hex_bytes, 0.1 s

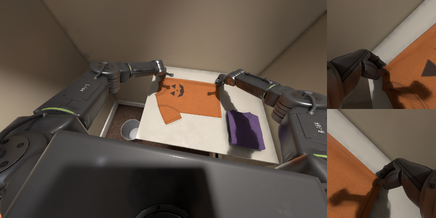R 380 608 498, 0 100 0, 16 0 99, 0, tips 14 36 103, 19 50 106, 3 48 105, -11 41 103, -24 43 92. L 0 609 562, 0 100 0, -17 0 -99, 0, tips 15 -39 102, 19 -49 106, 4 -47 104, -10 -42 102, -23 -44 92. Base. Camera 638, 0 89 45, 100 0 0

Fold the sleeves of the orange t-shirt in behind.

7F782981D800800800FFF8008008008008008008008008008008008008008008008027D1818800800800FFF800800800800800800800800800800800800800800800800800800
